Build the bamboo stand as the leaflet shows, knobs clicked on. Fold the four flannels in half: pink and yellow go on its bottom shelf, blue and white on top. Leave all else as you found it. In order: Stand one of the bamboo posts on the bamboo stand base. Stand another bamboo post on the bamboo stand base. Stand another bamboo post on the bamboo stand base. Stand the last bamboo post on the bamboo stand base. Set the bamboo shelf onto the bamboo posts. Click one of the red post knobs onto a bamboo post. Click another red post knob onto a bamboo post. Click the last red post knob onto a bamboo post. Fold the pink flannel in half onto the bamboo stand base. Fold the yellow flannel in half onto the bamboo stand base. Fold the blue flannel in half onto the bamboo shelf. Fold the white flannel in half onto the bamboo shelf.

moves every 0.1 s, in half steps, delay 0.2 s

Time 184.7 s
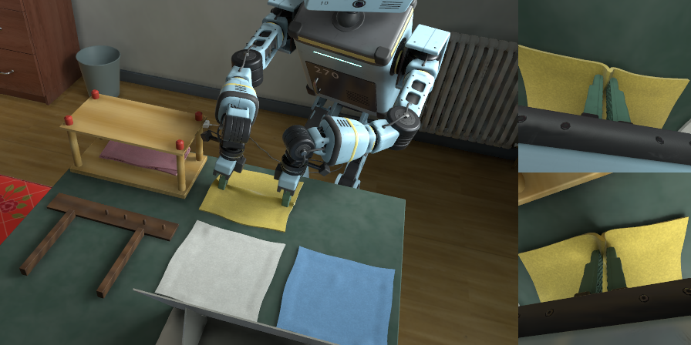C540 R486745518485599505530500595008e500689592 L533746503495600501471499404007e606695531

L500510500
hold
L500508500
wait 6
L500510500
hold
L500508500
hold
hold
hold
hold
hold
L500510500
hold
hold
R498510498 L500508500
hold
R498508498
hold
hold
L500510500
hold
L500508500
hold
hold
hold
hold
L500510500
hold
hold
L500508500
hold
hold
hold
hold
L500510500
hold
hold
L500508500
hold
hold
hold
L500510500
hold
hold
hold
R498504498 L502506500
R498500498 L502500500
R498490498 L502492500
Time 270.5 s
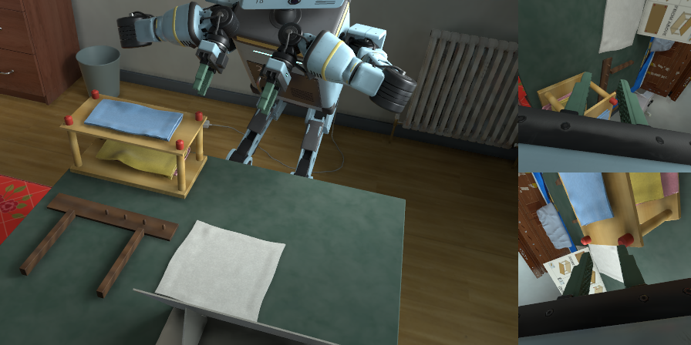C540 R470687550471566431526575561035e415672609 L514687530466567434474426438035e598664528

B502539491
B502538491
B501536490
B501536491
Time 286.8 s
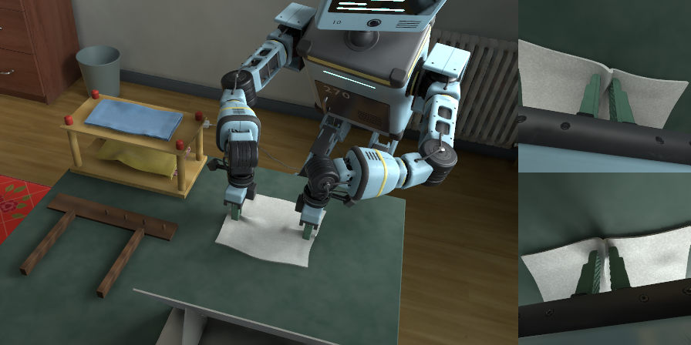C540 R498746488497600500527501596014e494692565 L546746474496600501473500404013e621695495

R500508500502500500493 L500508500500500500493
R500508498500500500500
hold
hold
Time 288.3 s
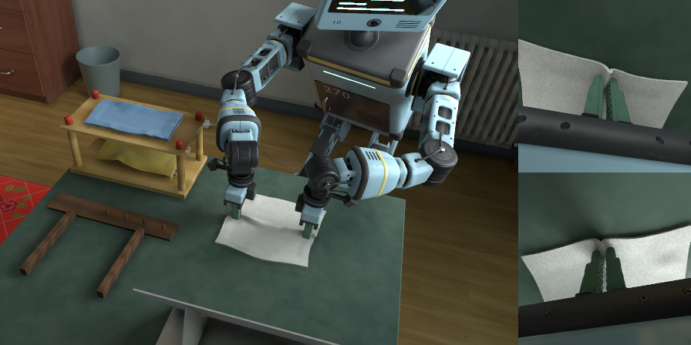C540 R498746488496600500527501596007e494692565 L546746474496600501473500404006e621695495

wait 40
R500506500 L500506500
R500500500 L500502500
R500492500 L500492498
R500482500 L500482500
R500470498500500502490 L500470500
R500462498498500502500 L500462500498500502490
R500456500493502503500 L498458498493502503500
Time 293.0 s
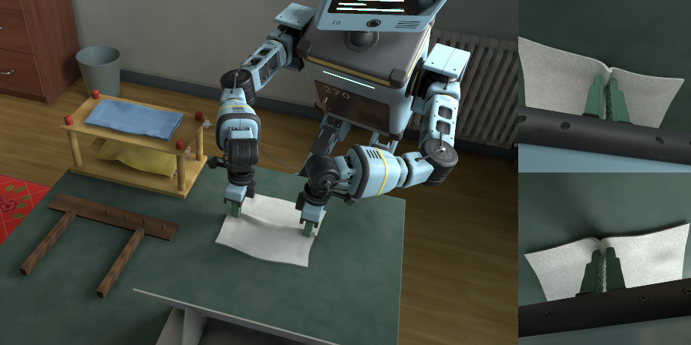C540 R498741488496600500527502596005e494690565 L546741473496600501473500404006e621693495

R498452502491504504500 L498454498491504504500
R498448502491504504500 L498448500489504504500
R500446500489504504500 L498446498489504506500
R498444498487506505500 L496444497489504506500
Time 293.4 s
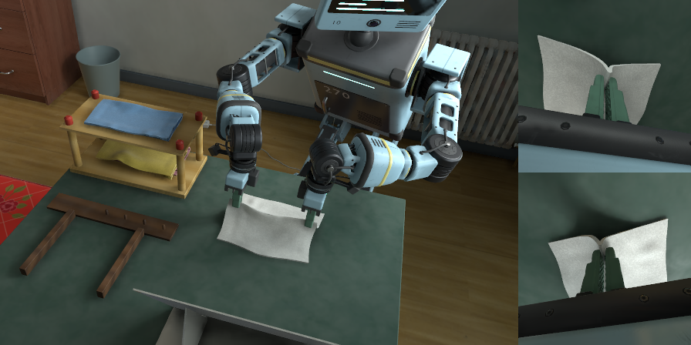C540 R498730488493600493529509595005e490687568 L545730473493600494471492405005e623689494

R498444500487506505500 L496444497487504505500e511466496
R498440502486506507500e481470514 L496442497485506505500
R498436502484506507500e480468516 L495436495484506507500
R496428501482506508500e480468518 L492428490482506508500
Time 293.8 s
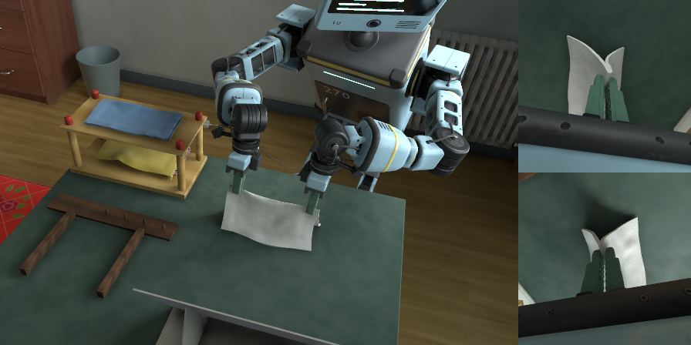C540 R497719488489598484532519593005e485681570 L545719473489598485468483407005e625682493

R495424503480506508500e480468518 L488422487480508510500
R493416503478508510500 L486414487478508510500
R493412503478510510500 L484410487476508509500
R493412505477510512500 L484412487476510509500
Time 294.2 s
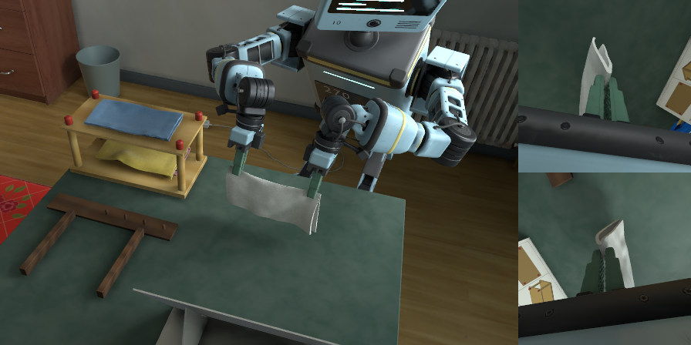C540 R496702489481594470535534587005e481674574 L543702470481594472465467412005e626674494

R493410503475508511500 L482410486475510511500
R493410503475508511500 L482408486475508511500
R493412505478508510500e497456514 L484410487475508511500
R493420503480508510500 L486420487480508510500
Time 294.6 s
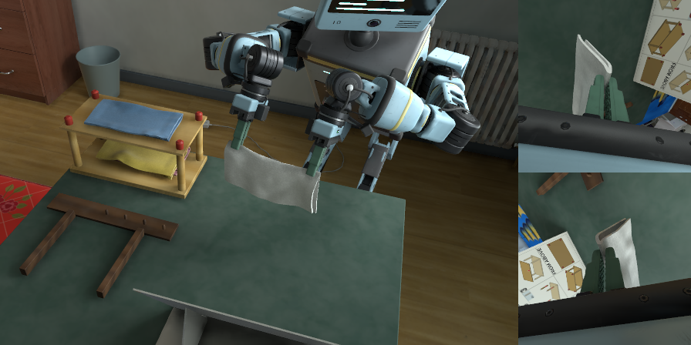C540 R495683490472585456537552577005e479666578 L539682467472586457463449422004e625665495

R495432503482506508500 L488432489482506508500
R496452501487506505500 L491452492487504505500
R496470501491504502500 L495470495491504502500e503482505
R500488500 L496486497496502501500
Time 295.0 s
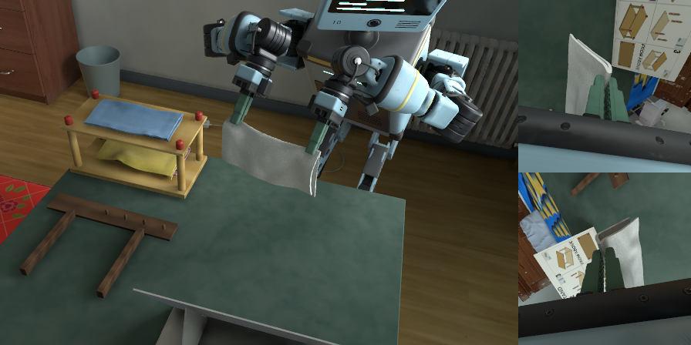C540 R494668491465577447538564567005e479660580 L537667465466578447463437432004e624659497

R500496500
hold
hold
hold
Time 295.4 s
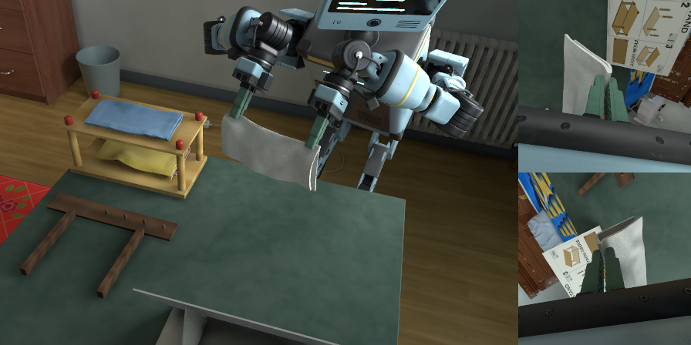C540 R494666491464576446538565566005e479659581 L536666465465577446462436433004e624658497

hold
B500498500
B500496501
B500494502
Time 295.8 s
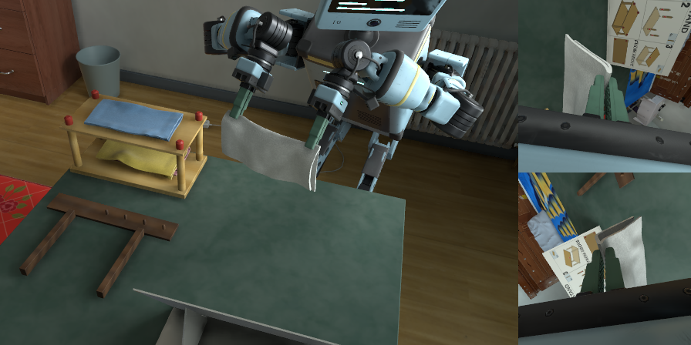C540 R494666491464576446538565566005e479659581 L536666465465577446462436433004e624658497

B500491502
B499489503
B499487503
B499485504
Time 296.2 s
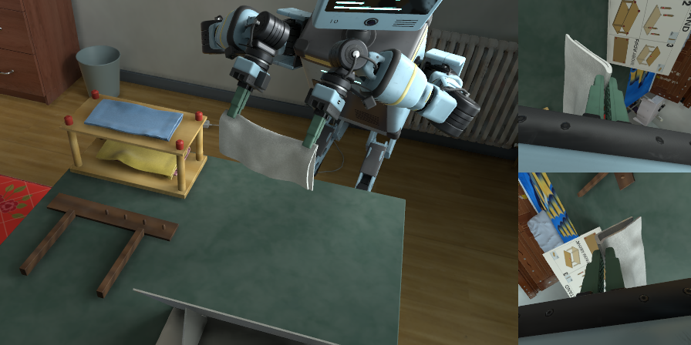C540 R491666492465576446538565566005e476659582 L534666466465577446463436433004e622658499

L500500500 B500482504
B500480505
B499479505
B499477506
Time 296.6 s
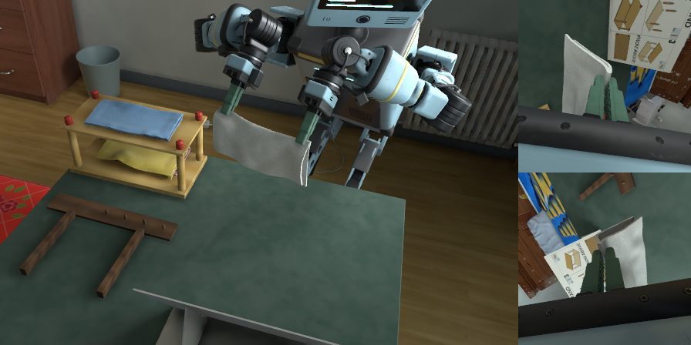C540 R486666495466576445537565567005e470659584 L529666470466577446464436432004e617658504

B499475506
B499473507
B499471507
B499470507
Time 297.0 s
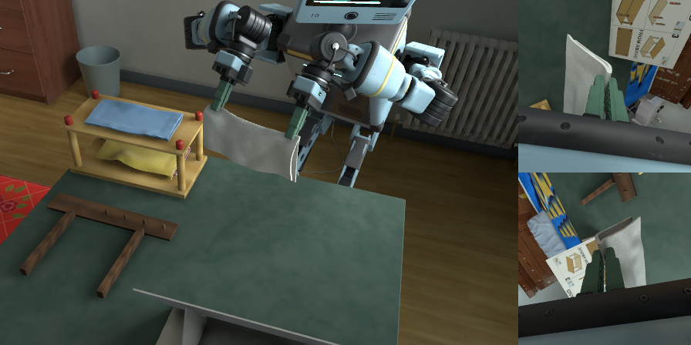C540 R480666498467576445536565568005e462659587 L524666474467577445465436432004e610658510

B499468508
B499467508
B499465508
B498464509
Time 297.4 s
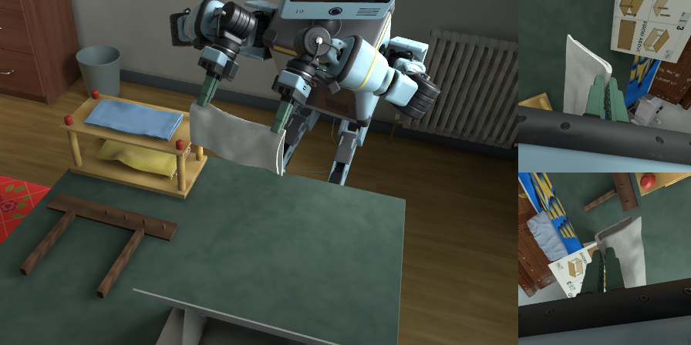C540 R470666503468576444534565568005e451659591 L514666480468577444467436431004e601658517

B498463509
B499463509
B499462509
B499461510
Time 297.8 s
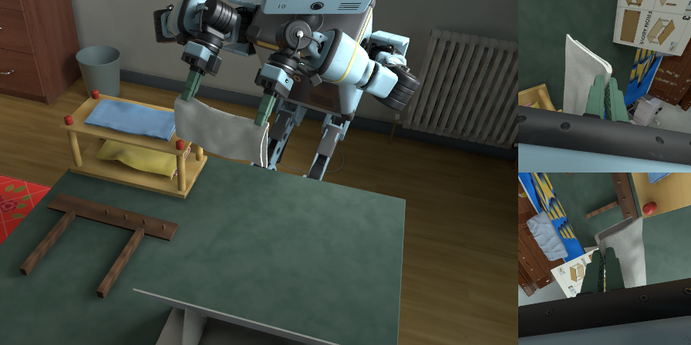C540 R461666508469576443532565569005e438659596 L506666486470577443468436430004e591658526

B499460510
B499460510
B498460510
B498460510
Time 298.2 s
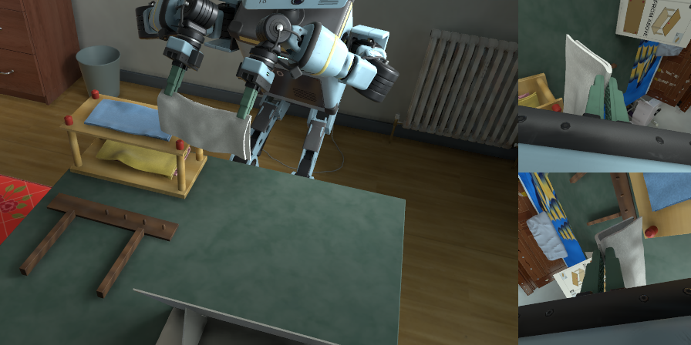C540 R450666513471576442530565570005e425659600 L495666492471577442470436429004e579658534

B499460510
B499460510
B499460510
B498460509
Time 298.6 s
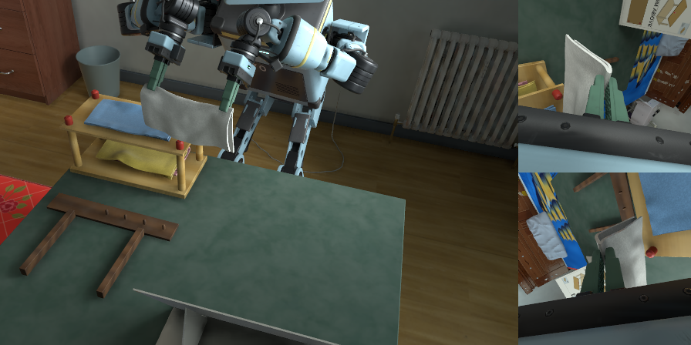C540 R437666518473576441528565571005e410659604 L483666498473577441473436428004e567658543

B498461509
B499462509
B499463509
B499463509
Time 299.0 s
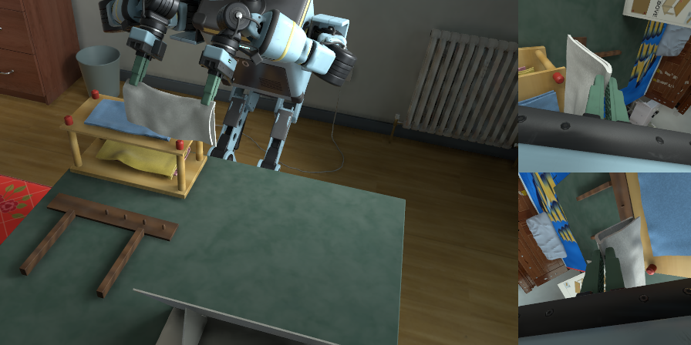C540 R427666522475576440526565572005e397659607 L473666504475576441475436428004e554658551

B499464509
B499466509
B499467508
B499468508
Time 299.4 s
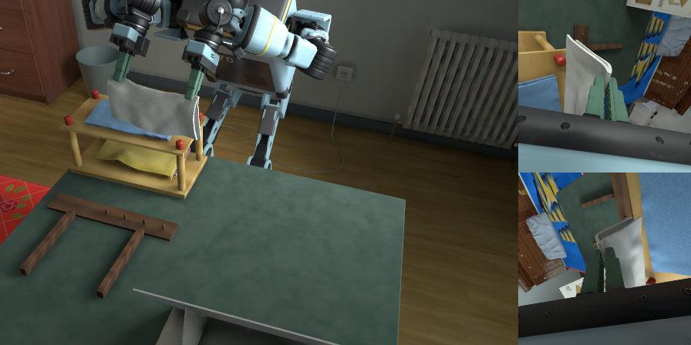C540 R416666525476576440524565572005e384659610 L463666508476577440476436427004e543658558

B499470508
B499471507
B499473506
B499475506
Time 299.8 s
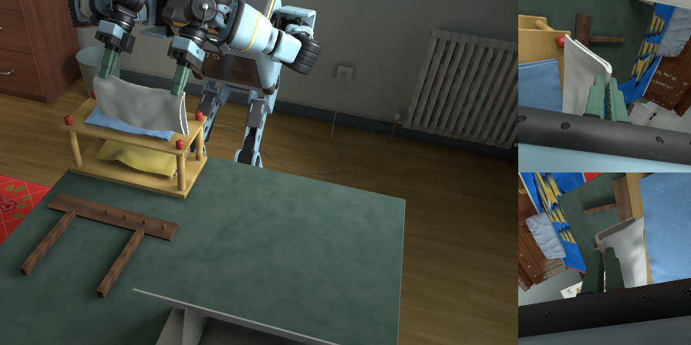C540 R407666528478576439522565573005e373659612 L455666512478577440478436427004e533658564

B499477506
B499479505
B499480505
B499482504
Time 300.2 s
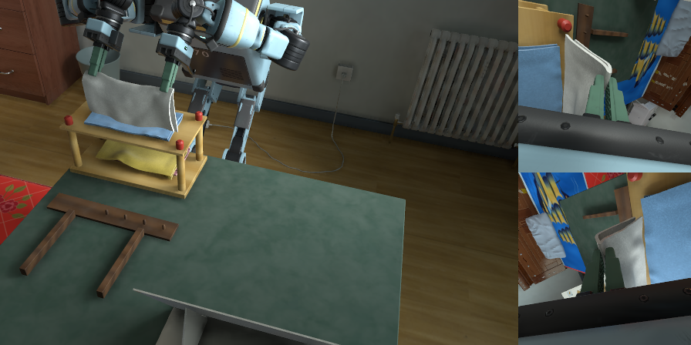C540 R400666530479576439521565573005e364659614 L448666515479577439479436426004e526658568

B499485504
B500487503
B500489503
B500492502
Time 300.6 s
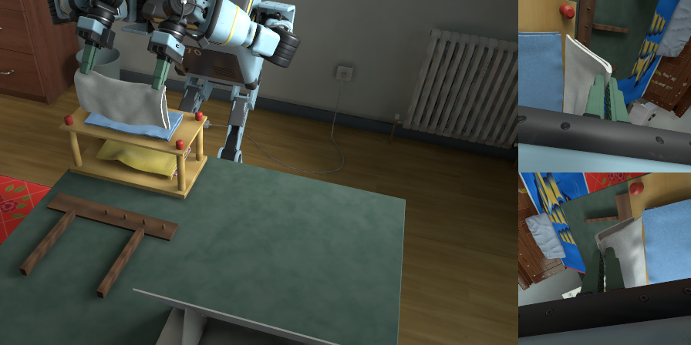C540 R396666531479576439520565573005e359659615 L443666517480577439480436426004e520658571

B499494502
B499496501
hold
hold
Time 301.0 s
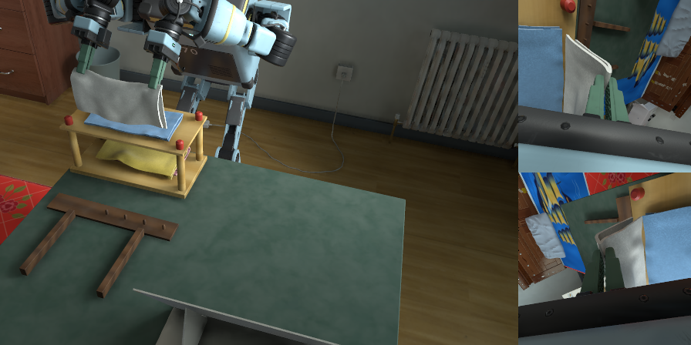C540 R394666532480576438520565574005e356659615 L442666518480577439481436426004e518658572

hold
hold
hold
hold
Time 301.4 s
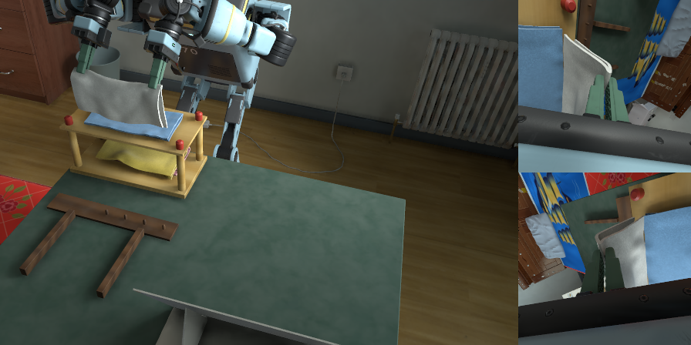C540 R394666532480576439520565574005e356659615 L442666518480577439481436426004e518658572

hold
hold
hold
hold
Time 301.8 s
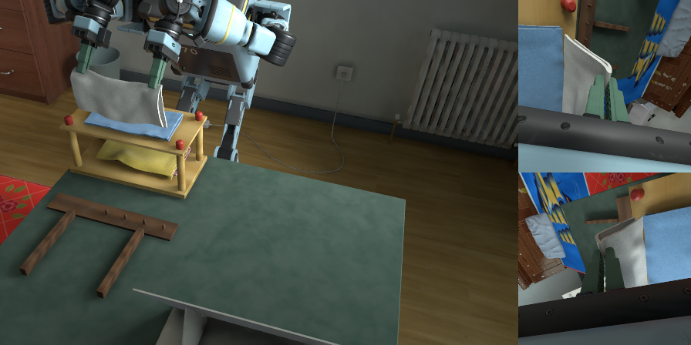C540 R394666532480576439520565574005e356659615 L442666518480577439481436426004e518658572

hold
hold
hold
hold
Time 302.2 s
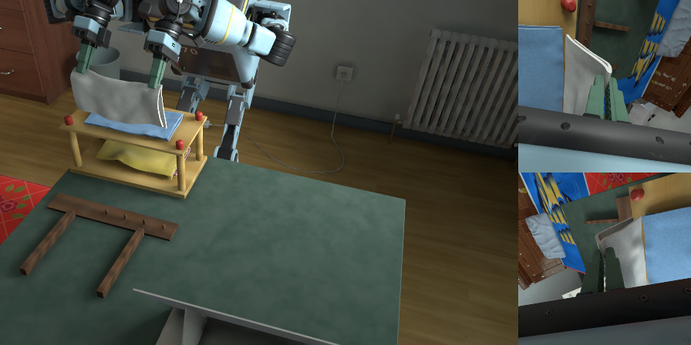C540 R394666532480576439520565574005e356659615 L442666518480577439481436426004e518658572

hold
hold
hold
hold
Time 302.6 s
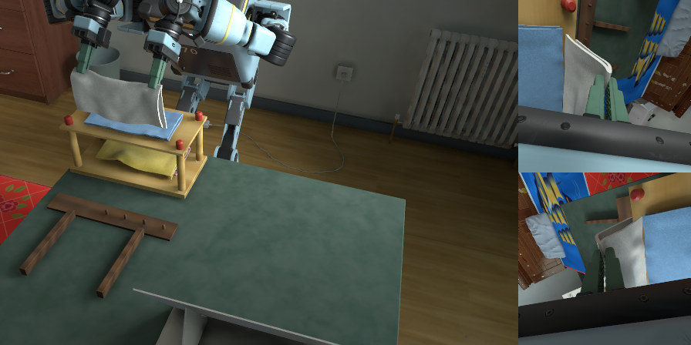C540 R394666532480576439520565574005e356659615 L442666518480577439481436426004e518658572

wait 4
R500506498 L500506498
R501514496 L502514498
R504526493 L503526496
R504532491498498500500 L505532495
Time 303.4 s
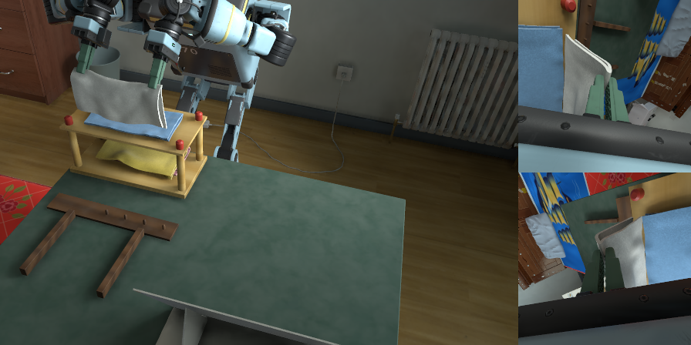C540 R394667532480576438520565574005e356660615 L442667518480577439481436426004e519659572

R504532493498498502500 L505534497500498502500
R502530498 L504532499
R505526503498500502500 L503528505498500502500
R503524507496500501500 L502524509
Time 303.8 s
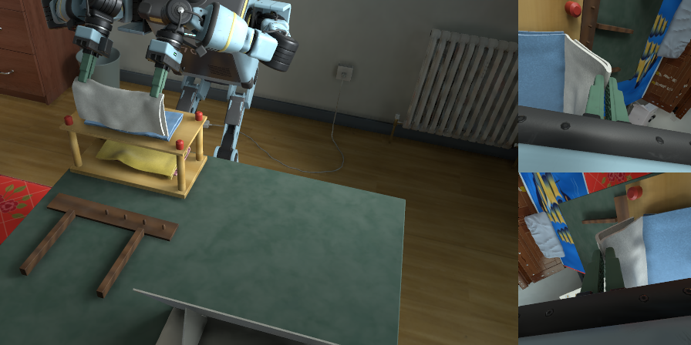C540 R394673530480575438519566573005e355664614 L443673517480576438482435426004e521663571

R503522513494500501500 L503520513496500501500
R503518517493500503500 L505520515493500503500
R506516520491500502500 L506520520491500502500
R506518520491500502500 L508518520491500502500
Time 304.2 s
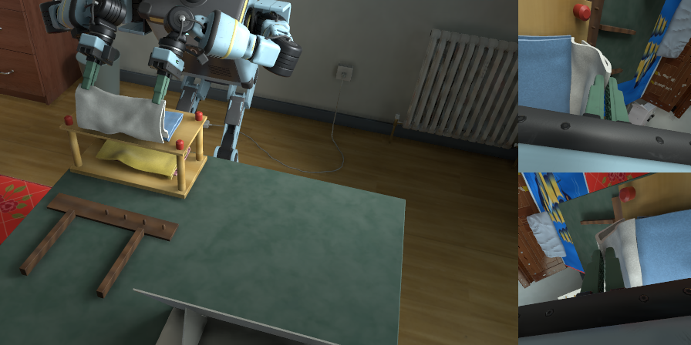C540 R395679532479573435519568571005e352667615 L443678519479574436482433428004e525666570

R506520522491500502500 L506518522491500502500
R506518522493500503500 L506518522491500502500
R506518522493500503500 L506518522491500502500
R506518520491500502500 L506518522493500503500
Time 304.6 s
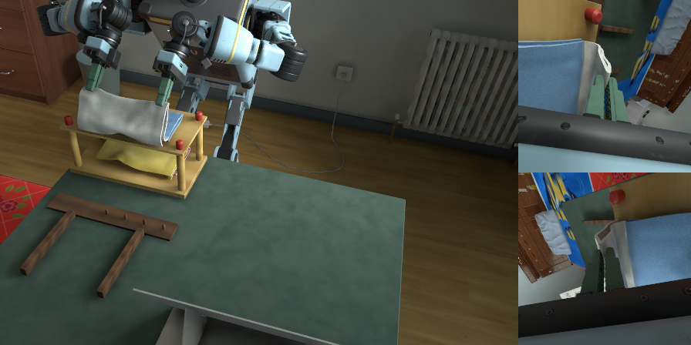C540 R397682537478568430518573566005e348670617 L445682524478569431483428433004e529669570

R504518519491500502500 L506518522493500503500e518506502
R504516521491500502500e486508509 L506518522491500502500
R506516522491500502500e488502510 L506516520491500502500
R506514520493500503500e491508506 L506518520491500502500
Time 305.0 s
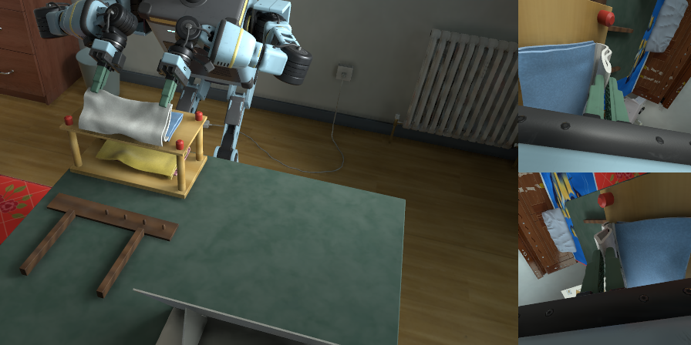C540 R398686541477564426517577562005e345673619 L446686528477565427485424437004e533671571

R506514520493500503500e493510505 L506516520493500503500
R507518518493500503500 L506516520494500501500
R505512517493500503500 L505510517494500501500
R505514517493500503500 L505514517494500501500
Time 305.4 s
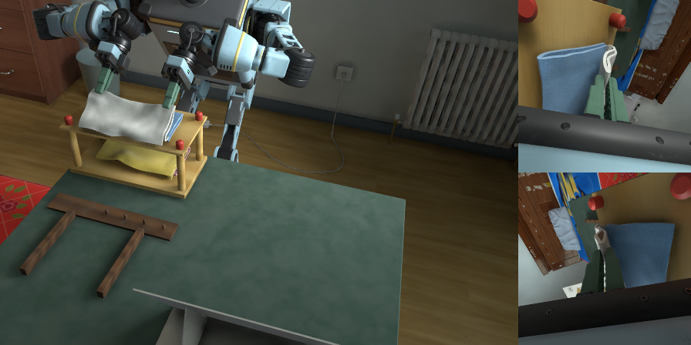C540 R399690546476559423515581557005e343675620 L447690533476560424486420442004e535673571

R505512517494500501500 L505512517493500503500
R505512517494500501500 L505512517493500503500
R505512517493500503500 L505512517493500503500
R505512517493500503500 L505512517494500501500
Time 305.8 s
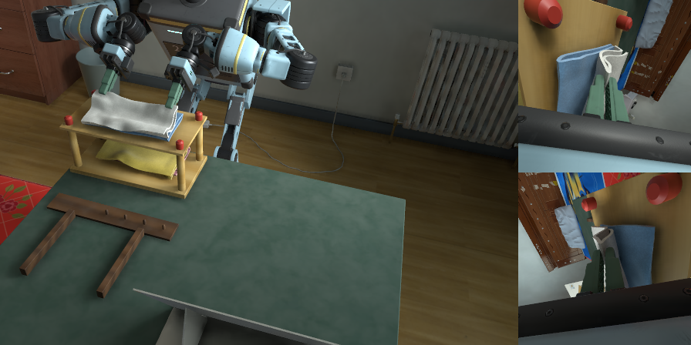C540 R400693550476555420514583553005e342677621 L448692537475556421487417446004e537676571

R505512517493500503500 L507514518494500501500
R505512517494500501500 L505514517494500501500
R505510513494500501500 L503510513496500501500
R502506509 L502504509496500501500
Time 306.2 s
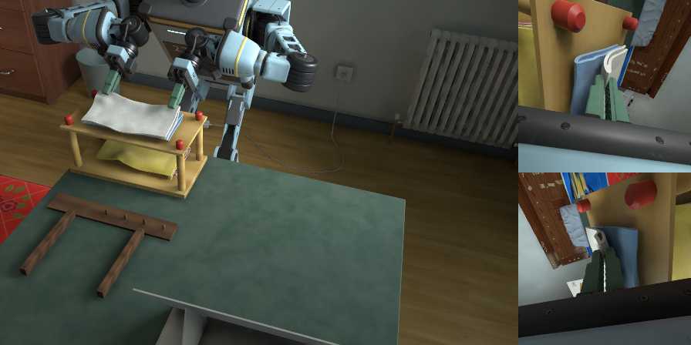C540 R401695554475551418513586549005e341679621 L449695540475552418488414450004e538678571

L501502504
hold
hold
R501502504498500502500 L502502500
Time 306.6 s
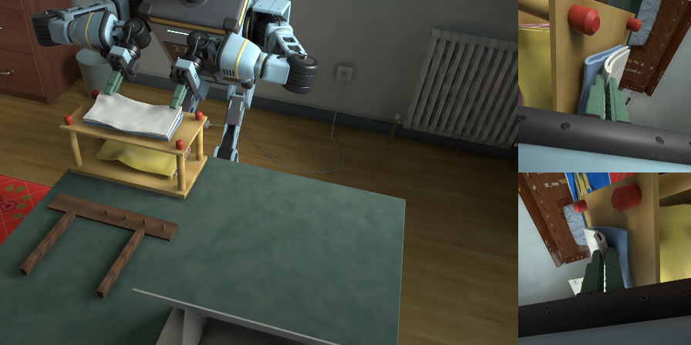C540 R401696555475549417513587547005e341680621 L449696542474550417488413452004e538678571

R503502507498502502512 L502502502500498502513
R503500505 L502500502
hold
hold
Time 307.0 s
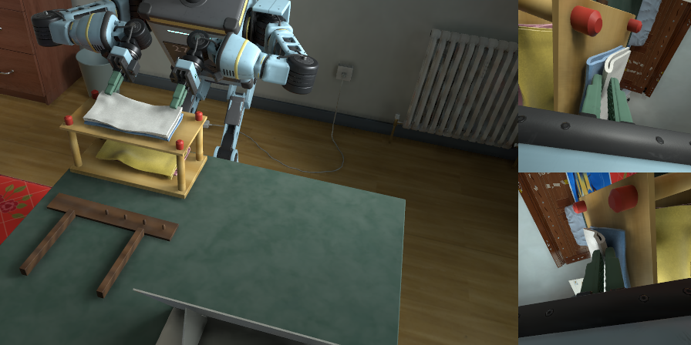C540 R402697556474548416513588546005e342680621 L450697542475549417489413452017e538679571

hold
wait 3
R500500502 L500500502
R501498506 L503498507
R502496511 L503496513
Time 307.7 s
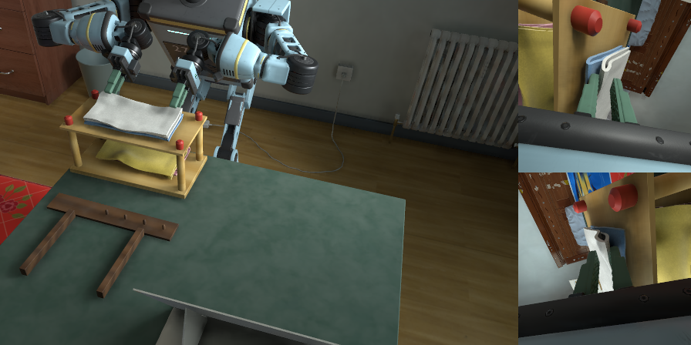C540 R402696556474548416513588546017e342680621 L450696542475549417489413452017e538679571

R505492515 L506494520
R506490522502500500500 L507490524502502498500
R509488526504500501500 L509486526
R508484530504500499508e502478500 L508482530504500499508
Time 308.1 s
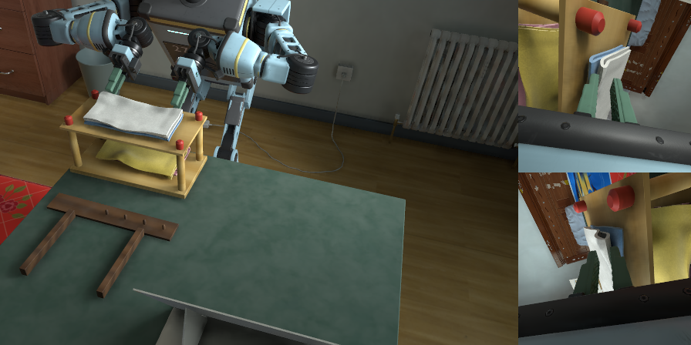C540 R402695559474548416513588546017e342679621 L451696546475550417489413452017e538678571

R506476532507500497500e497464505 L510478531507498497500
R501470533509500498520e494450511 L514472530507500497523
R497468532509500498500e493446515 L519468524509500498500e509472506
R492466531509500498524e486444526 L527464520511500498523
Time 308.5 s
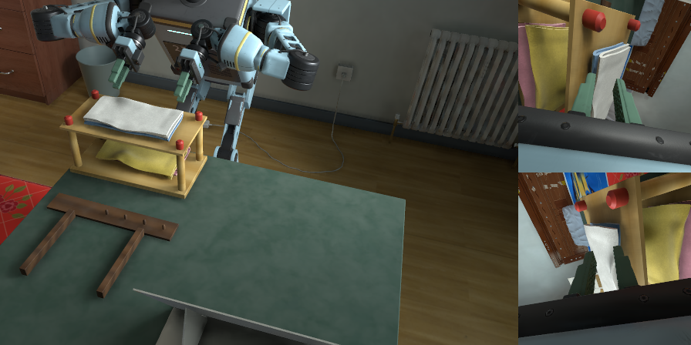C540 R404691566474552418513586550032e342672622 L453691552475553419488415448032e538674571

R482464529511500496500e480446535 L531462517511500496500
R476464528511500496526e477450540 L534464511511500496526e533466517
R474464525509500498500e480464537 L535466507509498498500
R475470523509500498524e479480532 L534470505509498498524
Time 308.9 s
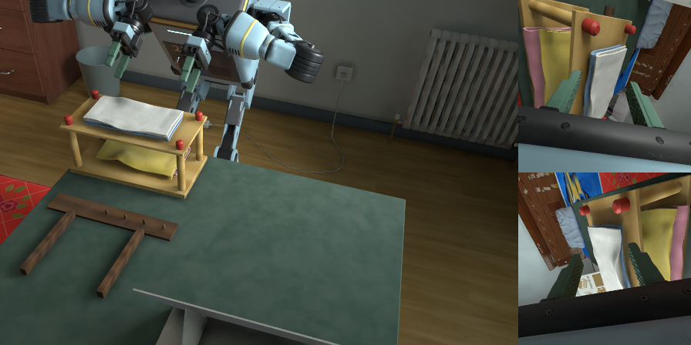C540 R401684572476558422515582556069e338660629 L459683557476559423486420442069e543667574

R476476517509500498500 L530476502507500497500
R479480514506500499515 L525480499504500499514
R486486509 L516488499504500499500
R493492505 L508494500
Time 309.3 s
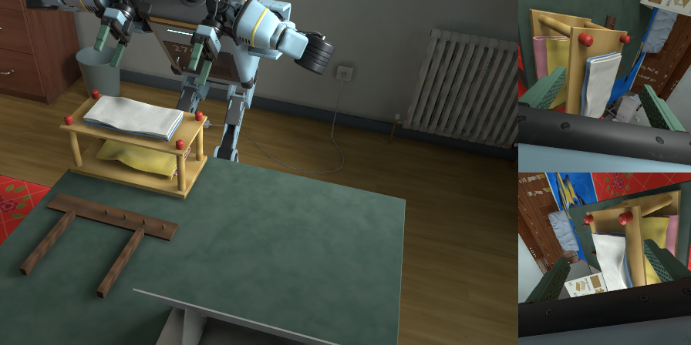C540 R395677577476563426516578561107e334657635 L466677558477564427485423438106e549664577

R496498501 L504498499
R498500500500500498500
hold
hold
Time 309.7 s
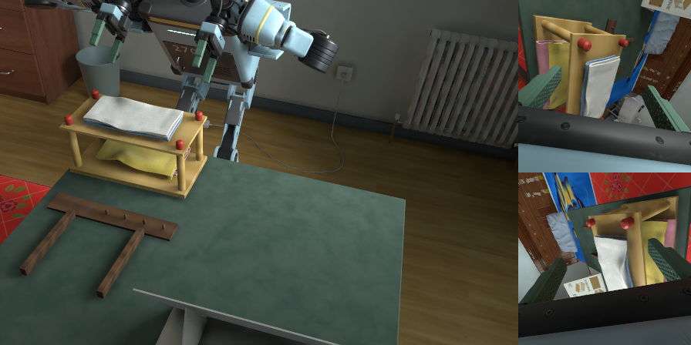C540 R394676578477563426516577561110e333657636 L468676558477565428485424437110e550664577

hold
hold
hold
hold
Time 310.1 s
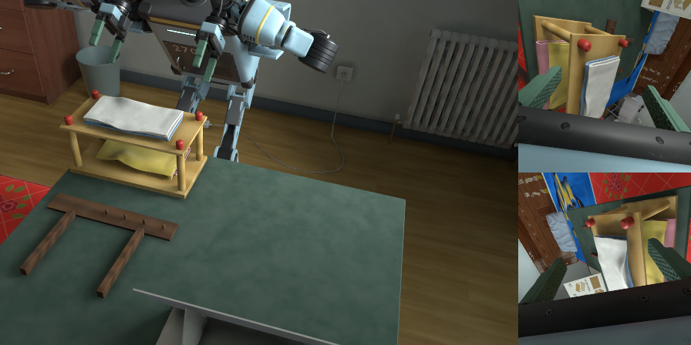C540 R394676578477564426516577562110e333657636 L468676558477565428485424437110e550664577

hold
hold
hold
hold
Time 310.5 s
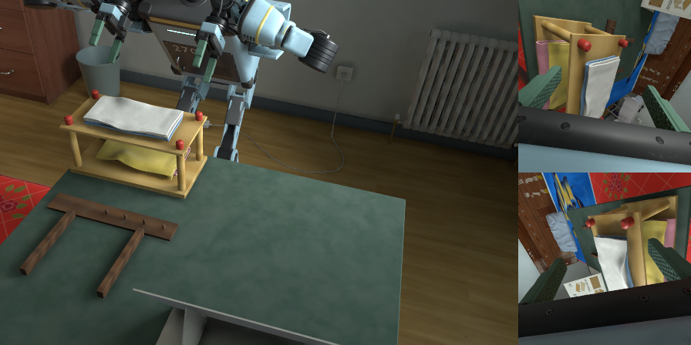C540 R394676578477564426516577562110e333657636 L467676558477565428485424437110e550664577

done
